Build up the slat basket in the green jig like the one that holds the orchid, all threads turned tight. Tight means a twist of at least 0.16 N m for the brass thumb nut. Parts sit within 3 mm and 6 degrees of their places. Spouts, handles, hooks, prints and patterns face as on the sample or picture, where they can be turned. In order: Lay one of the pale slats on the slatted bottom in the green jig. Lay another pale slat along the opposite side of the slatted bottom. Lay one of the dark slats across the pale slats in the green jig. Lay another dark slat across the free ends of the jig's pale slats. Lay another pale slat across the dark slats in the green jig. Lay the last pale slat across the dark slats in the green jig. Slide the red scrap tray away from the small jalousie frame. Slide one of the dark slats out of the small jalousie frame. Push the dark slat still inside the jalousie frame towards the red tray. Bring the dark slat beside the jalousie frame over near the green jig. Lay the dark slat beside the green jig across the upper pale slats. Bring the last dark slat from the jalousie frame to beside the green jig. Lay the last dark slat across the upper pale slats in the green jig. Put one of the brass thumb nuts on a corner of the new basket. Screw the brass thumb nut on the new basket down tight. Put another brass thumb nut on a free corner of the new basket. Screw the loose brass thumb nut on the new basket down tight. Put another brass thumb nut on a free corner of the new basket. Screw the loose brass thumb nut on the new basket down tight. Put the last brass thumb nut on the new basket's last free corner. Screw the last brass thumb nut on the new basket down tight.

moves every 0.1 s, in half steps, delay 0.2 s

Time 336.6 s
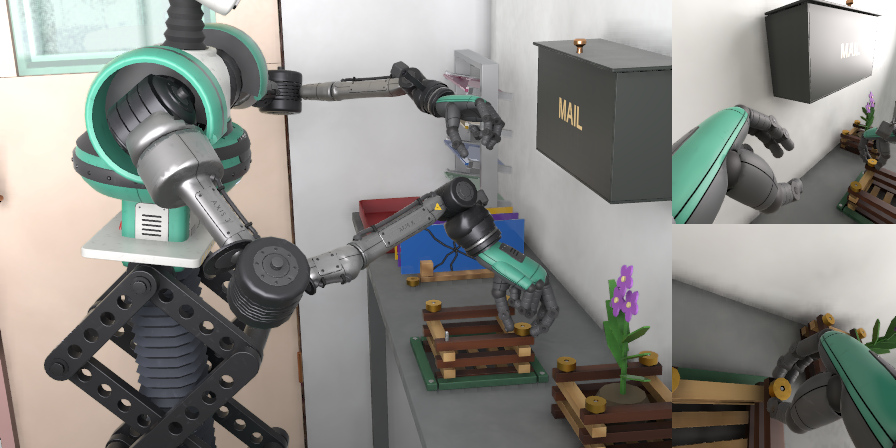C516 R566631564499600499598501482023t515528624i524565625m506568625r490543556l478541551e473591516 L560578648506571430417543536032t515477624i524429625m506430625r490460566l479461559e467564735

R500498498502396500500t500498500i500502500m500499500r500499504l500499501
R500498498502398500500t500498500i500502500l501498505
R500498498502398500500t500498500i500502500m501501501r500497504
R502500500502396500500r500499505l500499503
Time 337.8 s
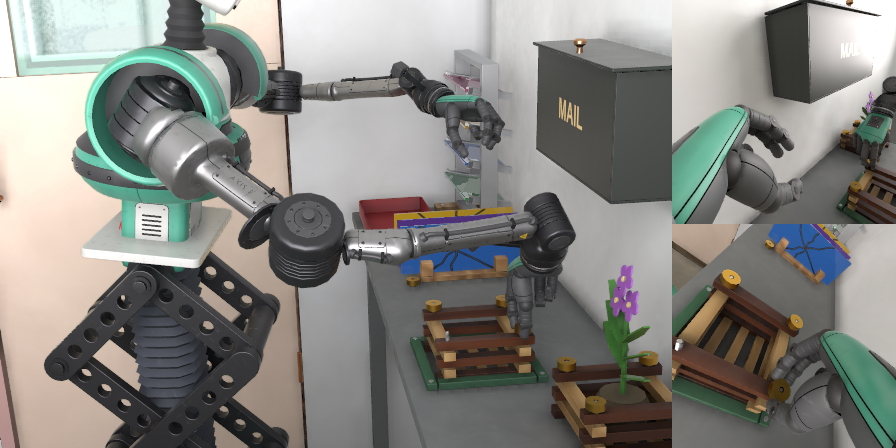C516 R566631564499600500502500600021t515526624i524562626m506563625r490540566l479539560e488579522 L560578648506571430417543536032t515477624i524429625m506430625r490460566l479461559e467564735

Rt500509498i499497499m500495499r500500497
R498500498i499496499l501500497
Ri499495498r500500497
Rm500495498r500500497l501501498
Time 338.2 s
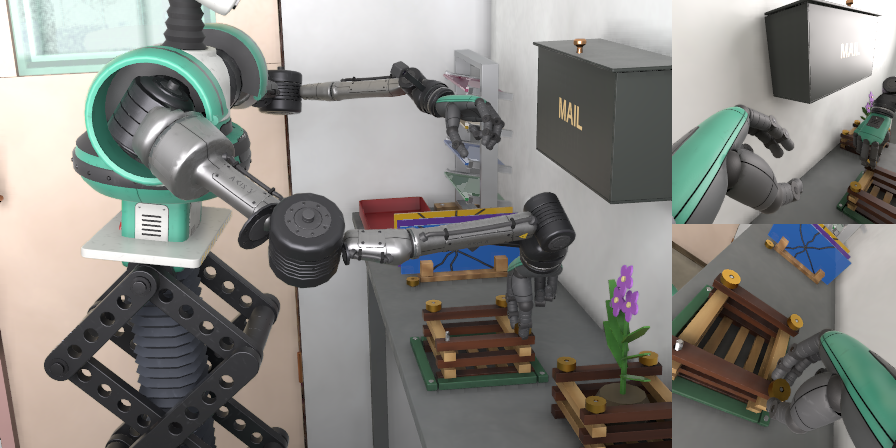C516 R566631563499600500502500600018t516529624i524562625m506563625r490540564l479539558e488579521 L560578648506571430417543536032t515477624i524429625m506430625r490460566l479461559e467564735

R500500498i500496499r500500497l500500498
hold
Rr500500497l500500498
R500500498498510500500
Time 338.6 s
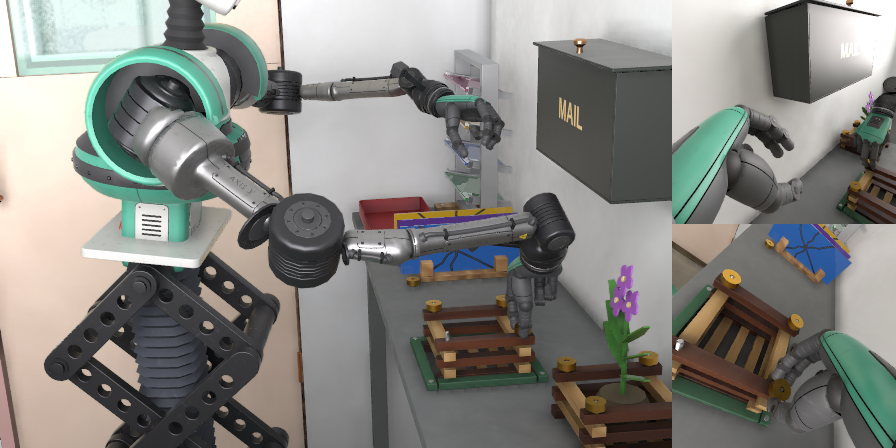C516 R566631563499600500503500600018t515529624i524562625m506563625r490540561l479540555e488579521 L560578648506571430417543536032t515477624i524429625m506430625r490460566l479461559e467564735

R500500500498538500500r500501498l501501498
R500500500500566500500
R500500498500588500500t500508498i499496499m499494498r499501498l500501498
R500500498500600500500t500510498i499495499
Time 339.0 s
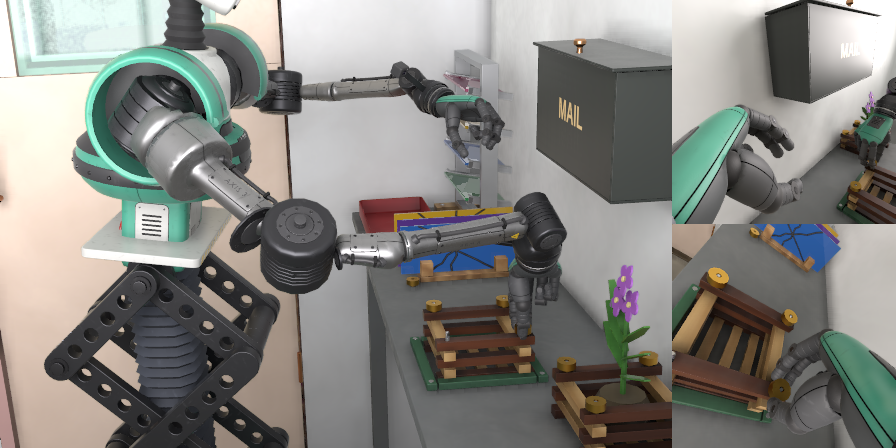C516 R566631563499600499535501594018t515529624i524561625m507563625r491541558l479541553e483582517 L560578648506571430417543536032t515477624i524429625m506430625r490460566l479461559e467564735

R500500500500602498500m499493498r499501498
R500502500500602498500i499494498m500493497l500501499
R500502498500604500500r500502499
R500502498500604500500t501510497
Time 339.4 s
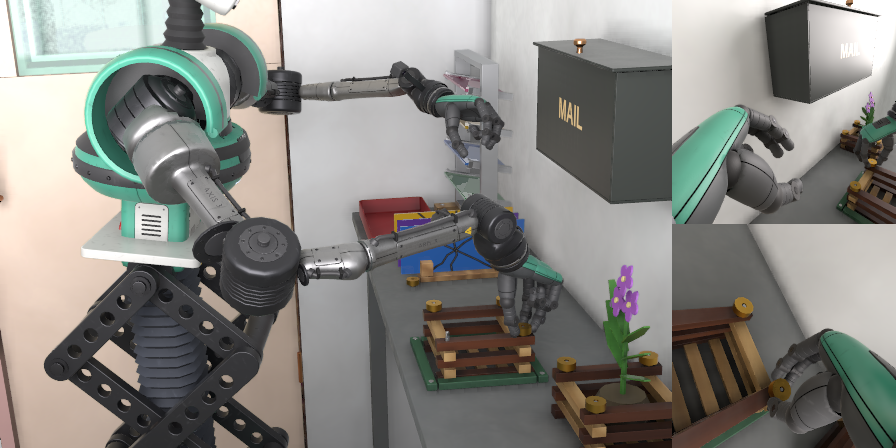C516 R566631564499600499585501553018t515529624i524561625m506563625r490541556l478541552e473584509 L560578649506571430417543536032t515477624i524429625m506430625r490460566l479461559e467564735

R500500498500606500500e511530536
R500500498498604500500
R500500498498594500500
R498500498498576500500t500507498i499496499m500495498
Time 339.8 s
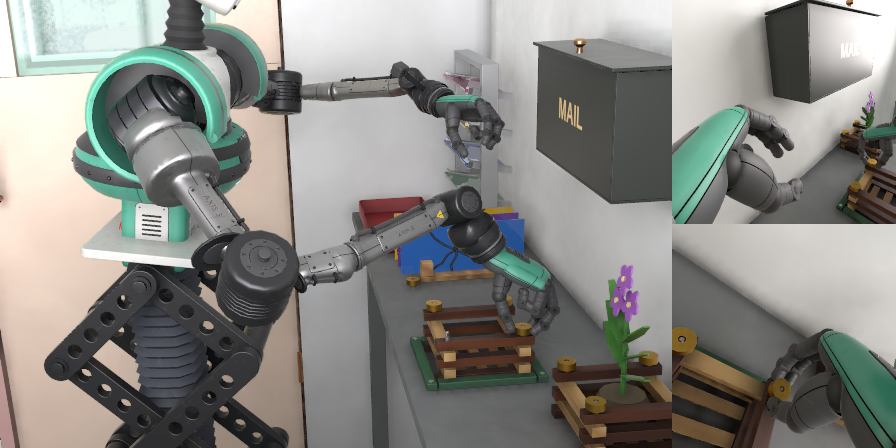C516 R566631564499600500598501480017t515530624i524561625m507563625r490543556l478542551e474591516 L560578649506571430417543536032t515477624i524429625m506430625r490460566l479461559e467564735

R498500498498546500500t500502500i500499500m500499500
R496500497500512500500t500499500i500501500m500501500
R496500497500466500500t500499500i500502500m500502500
R498500498500428502500t500498500i500502500m500502500e475476444
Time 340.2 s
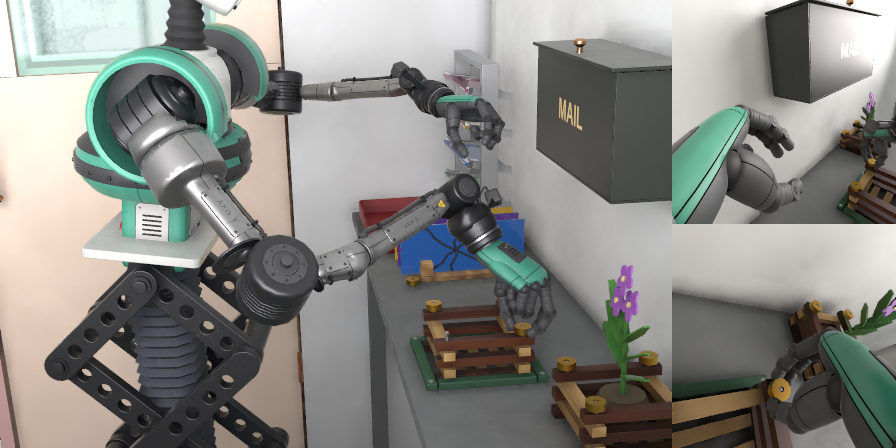C516 R566631564500600500585500447020t515528624i525562625m507564625r490543556l478542551e478594524 L560578649506571430417543536032t515477624i524429625m506430625r490460566l479461559e467564735

R498500500500404502500t499498500i500502500m500503500
R498500500502394500500t499497500i500503500m500503500
R498500502502390498500t500498500
R500498500502392498500m500502500e503456464
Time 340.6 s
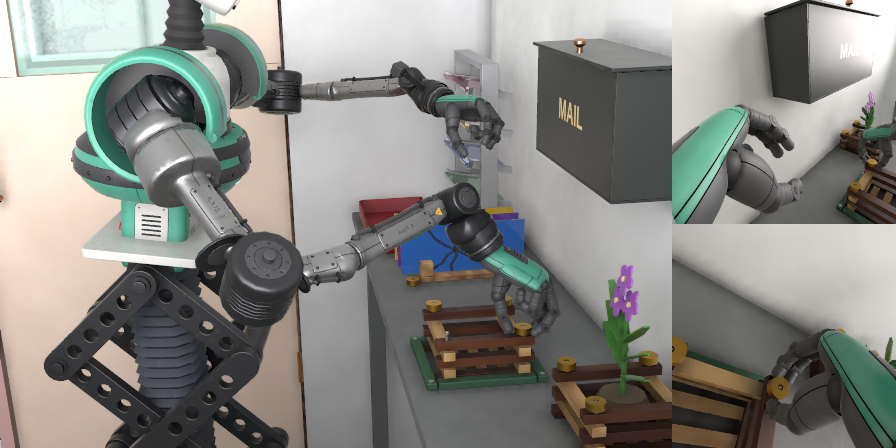C516 R565631563498600499599502515025t515526624i525566626m507567625r490543556l478542551e473588512 L560578648506571430417543536032t515477624i524429625m506430625r490460566l479461559e467564735

R502498500502394498500
R502498498504398499500t499501500i499498500m500499500r500498507l501497507
R502498500504404499500t499505500i499494500m500496501r500497510l501497508
R502496500502416500500r500498509
